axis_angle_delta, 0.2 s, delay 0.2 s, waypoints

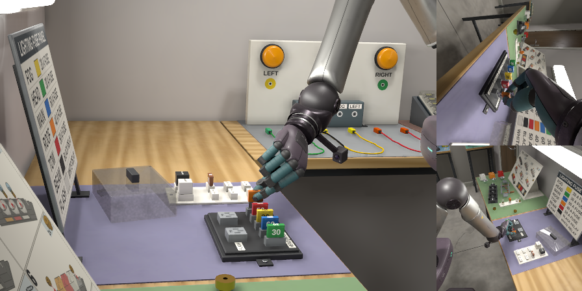R 481 294 906, 69 27 -67, -32 95 5, 0, tips 15 36 124, 16 54 126, 7 44 65, -10 43 57, -22 42 52. Camera 407 1306 1231, 14 -96 -23, -99 -15 3

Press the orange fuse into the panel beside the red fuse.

position: 0.1 0.1 -0.6; rotation: -0.82 -0.57 -0.10 0.2; thumb: 0.1 0.6 -0.2; index: 0.1 -0.6 -0.3; middle: 0.0 0.0 0.0; ring: 0.0 -0.1 0.0; little: 0.0 0.0 0.0
